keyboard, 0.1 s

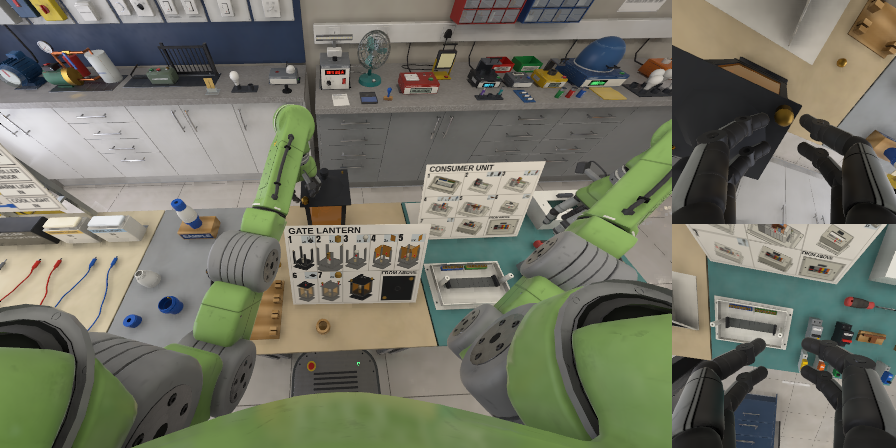R 588 483 323, -1 100 0, 97 0 23, 39, tips 18 -27 147, 18 28 146, -18 28 146, -18 -28 146. L -108 540 482, -5 99 10, -89 0 -46, 33, tips 18 25 147, 18 -25 147, -18 -24 146, -18 25 146. Base. Head -2 56. Camera 796, 0 83 56, 100 0 0

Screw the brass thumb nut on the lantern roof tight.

L> a2 s3 q12 x1
